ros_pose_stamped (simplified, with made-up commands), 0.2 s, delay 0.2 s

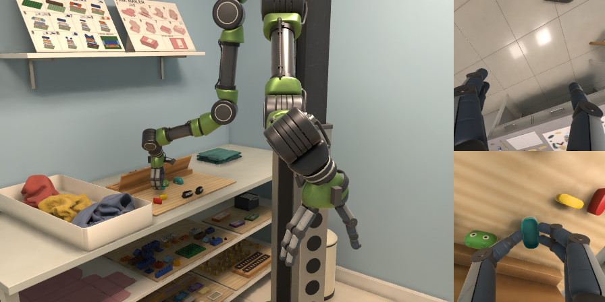R 350 -437 53, 0 0 -100, 53 85 0, 23, tips 0 -19 145, 12 22 146, -12 22 147. L 253 740 270, 0 0 -100, -100 0 0, 126, tips 0 75 145, 12 -74 147, -12 -74 147. Base. Camera 662 1355 632, -33 -92 -23, -94 34 -1
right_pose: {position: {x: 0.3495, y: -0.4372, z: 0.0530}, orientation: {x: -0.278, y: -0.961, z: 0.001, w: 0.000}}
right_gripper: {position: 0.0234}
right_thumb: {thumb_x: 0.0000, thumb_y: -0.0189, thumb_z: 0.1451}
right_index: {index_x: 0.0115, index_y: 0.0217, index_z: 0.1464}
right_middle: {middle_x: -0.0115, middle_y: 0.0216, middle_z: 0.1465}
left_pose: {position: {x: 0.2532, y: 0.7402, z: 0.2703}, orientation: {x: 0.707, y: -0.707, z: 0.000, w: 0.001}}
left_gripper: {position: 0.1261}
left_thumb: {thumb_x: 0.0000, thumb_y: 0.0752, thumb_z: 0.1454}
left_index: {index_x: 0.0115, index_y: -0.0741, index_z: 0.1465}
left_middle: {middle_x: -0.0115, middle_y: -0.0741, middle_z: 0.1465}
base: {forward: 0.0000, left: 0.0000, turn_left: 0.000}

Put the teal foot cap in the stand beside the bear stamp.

right_pose: {position: {x: 0.3990, y: -0.4712, z: 0.1320}, orientation: {x: -0.076, y: -0.997, z: -0.007, w: 0.001}}
right_gripper: {position: 0.0088}
right_thumb: {thumb_x: 0.0000, thumb_y: -0.0100, thumb_z: 0.1417}
right_index: {index_x: 0.0115, index_y: 0.0163, index_z: 0.1447}
right_middle: {middle_x: -0.0115, middle_y: 0.0136, middle_z: 0.1445}
left_pose: {position: {x: 0.2530, y: 0.7404, z: 0.2703}, orientation: {x: 0.707, y: -0.707, z: 0.000, w: 0.001}}
